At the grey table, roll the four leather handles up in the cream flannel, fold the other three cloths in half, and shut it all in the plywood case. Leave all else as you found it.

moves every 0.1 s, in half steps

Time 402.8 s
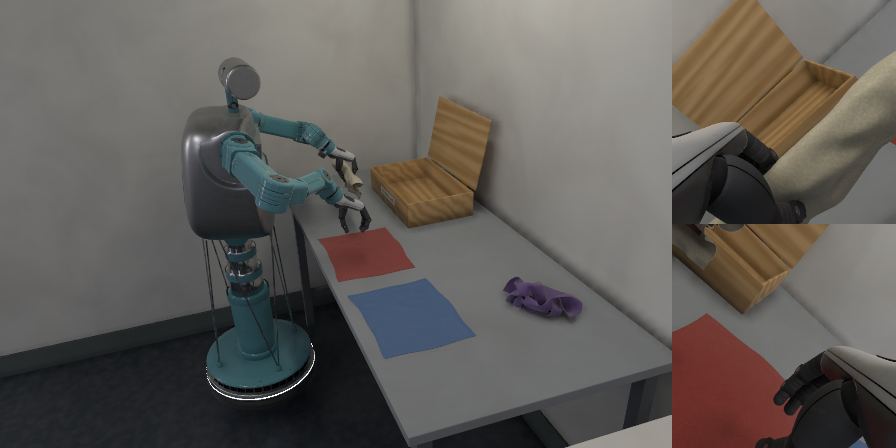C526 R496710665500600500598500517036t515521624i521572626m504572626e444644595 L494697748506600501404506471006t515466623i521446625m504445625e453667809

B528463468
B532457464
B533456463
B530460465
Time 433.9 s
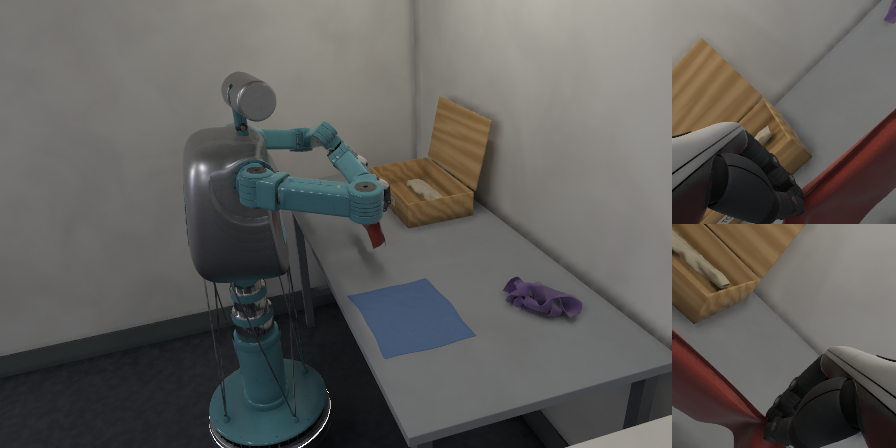C526 R516685649499600499597501525000t514538625i520551626m505552626e504642571 L502684705498600500403498474000t515461625i521453624m507450626e450657763

R543460522501496498500 L534462521501498498500e508470503
R543464522 L534466521501498498500e507478500
R534474518501498498500 L528472516500498497500
R522482511 L520482510
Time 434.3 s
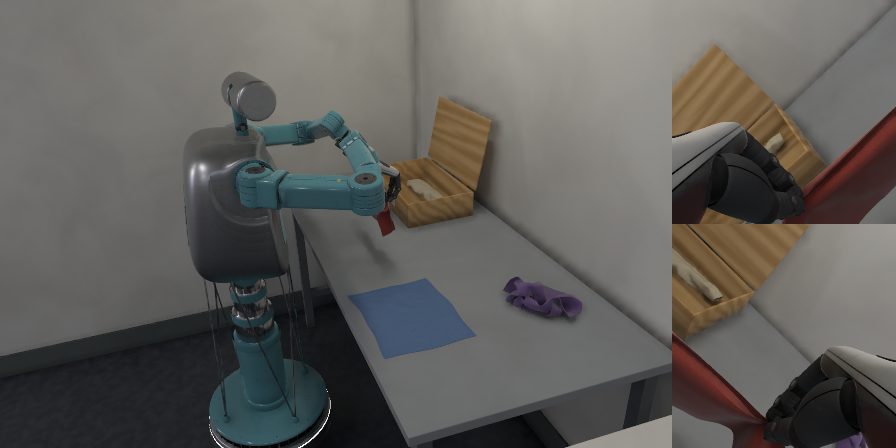C526 R524677654499600499596501527000t514538625i520551626m505552626e505639574 L509677709499600500404499472000t515461625i521453624m507450626e452652763

R511490506 L511492506
hold
hold
hold
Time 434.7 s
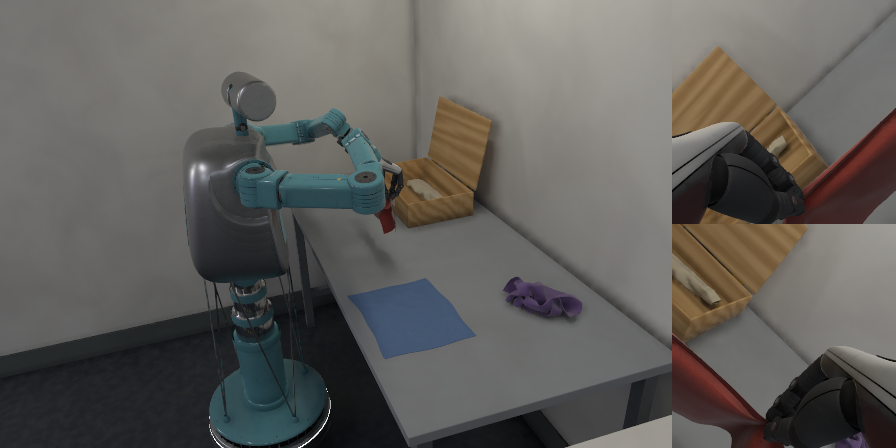C526 R526676655500600500596500527000t514538625i520551626m505552626e505638575 L510676709499600500404499473000t515461625i521453624m507450626e452651763

hold
hold
R500502500
hold
